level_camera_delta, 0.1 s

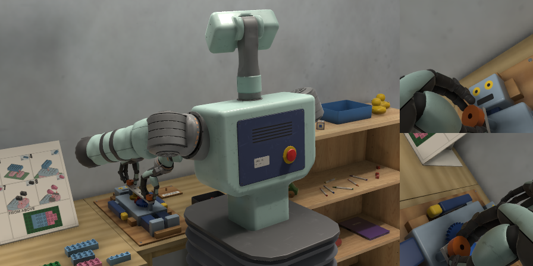R -175 654 1594, 0 100 -2, -76 1 64, 19, tips 12 24 104, 20 57 105, 5 55 105. L -260 653 1738, 1 100 0, 78 -1 -62, 31, tips 13 -18 105, 20 -61 105, 6 -62 105. Base. Camera 754, 0 27 96, 100 2 0

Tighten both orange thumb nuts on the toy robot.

R499500501501517499499t499499500i500500499m500501500 L500501500499483501486t500495500i500509500m500511500 B500500500
